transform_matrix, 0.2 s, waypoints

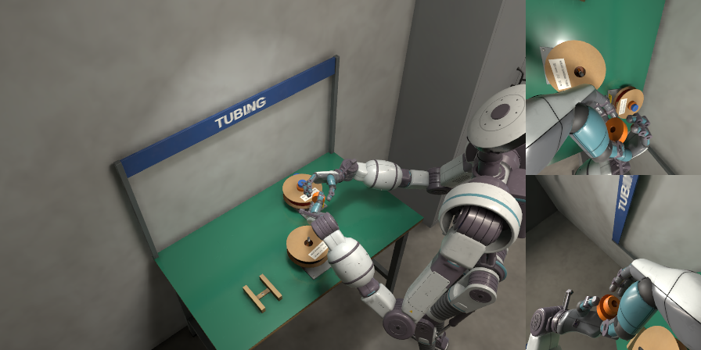R 627 83 299, -30 95 0, 92 29 25, 64, tips 22 15 153, 34 100 154, 9 100 154. L 615 117 301, 31 -95 0, -26 -9 96, 47, tips 21 -24 153, 34 -92 154, 8 -90 154. Base. Camera 90 1299 1746, 40 -59 -70, -86 -50 -7
right matrix: -0.240 0.922 -0.304 0.627 -0.075 0.294 0.953 0.083 0.968 0.252 -0.002 0.299; gripper: 0.064; thumb: 0.022 0.015 0.153; index: 0.034 0.100 0.154; middle: 0.009 0.100 0.154
left matrix: 0.916 -0.259 0.305 0.615 0.293 -0.087 -0.952 0.117 0.273 0.962 -0.004 0.301; gripper: 0.047; thumb: 0.021 -0.024 0.153; index: 0.034 -0.092 0.154; middle: 0.008 -0.090 0.154
base: 0.000 0.000 0.000

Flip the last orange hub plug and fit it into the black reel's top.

right matrix: -0.240 0.922 -0.303 0.642 -0.075 0.294 0.953 0.039 0.968 0.252 -0.001 0.299; gripper: 0.069; thumb: 0.021 0.014 0.153; index: 0.034 0.103 0.154; middle: 0.009 0.103 0.154
left matrix: 0.921 -0.320 0.223 0.617 0.161 -0.207 -0.965 0.123 0.355 0.924 -0.139 0.295; gripper: 0.032; thumb: 0.023 -0.043 0.149; index: 0.032 -0.080 0.152; middle: 0.008 -0.081 0.152
